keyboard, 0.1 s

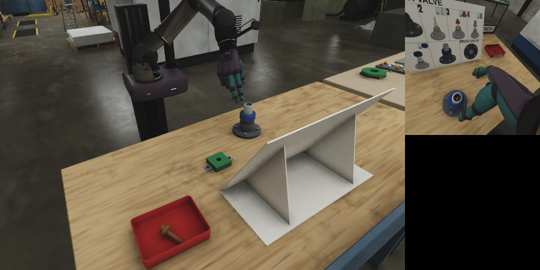R 121 333 766, 33 95 0, -26 9 -96, 96, tips 15 -12 123, 24 106 124, 6 106 125, -10 40 66, -21 39 60. Base. Camera 1374, -2 56 83, 100 4 0

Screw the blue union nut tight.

> a1
